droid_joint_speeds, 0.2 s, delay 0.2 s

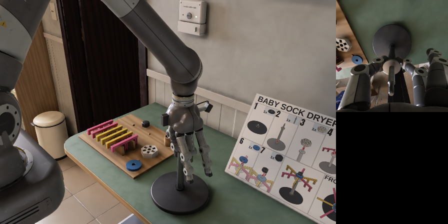R joints -33 40 -51 120 35 50 45, 517 -72 994, 1 0 -100, -29 -96 -1, 15, tips 0 -21 175, 30 98 175, 0 18 178, -30 95 177. Torso joints 877. Base. Camera -2 -524 1497, 63 62 -46, 70 -71 1

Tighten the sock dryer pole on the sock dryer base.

[-0.31, 0.38, -0.45, 0.00, 0.31, 0.42, 1.66, 1.00, 0.000, 0.000, 0.000, 0.000, 0.000, 0.000, 0.000, 0.000, 0.000, 0.000, 0.000, 0.000, 0.000, 0.000, 0.000, 0.00]
